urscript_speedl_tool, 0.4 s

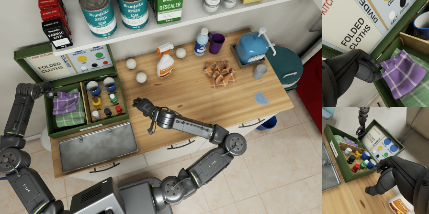R -94 1003 380, -27 94 23, -71 -35 61, 53, tips 12 6 104, 18 72 106, 4 72 105, -10 72 102, -23 72 92. L -560 1047 482, 1 99 -14, 12 -14 -98, 14, tips 13 -26 104, 18 -53 105, 3 -53 105, -11 -53 102, -23 -55 92. Base. Camera 2077, 1 93 37, 100 -1 0

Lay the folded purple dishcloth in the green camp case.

speedl(in_tool([0.000, 0.000, 0.000, 0.00, 0.00, 0.00]), a=5) # right
rq_move(87) # right
set_thumb([0.000, 0.000, 0.000]) # right
set_index([0.000, 0.000, 0.000]) # right
set_middle([0.000, 0.000, 0.000]) # right
set_ring([0.000, 0.000, 0.000]) # right
set_little([0.000, 0.000, 0.000]) # right
speedl(in_tool([0.000, 0.000, -0.002, 0.00, 0.01, 0.00]), a=5) # left
rq_move(208) # left
set_thumb([0.000, 0.000, 0.000]) # left
set_index([0.000, 0.000, 0.000]) # left
set_middle([0.000, 0.000, 0.000]) # left
set_ring([0.000, 0.000, 0.000]) # left
set_little([0.000, 0.000, 0.000]) # left
set_base([0.000, 0.000, 0.000])
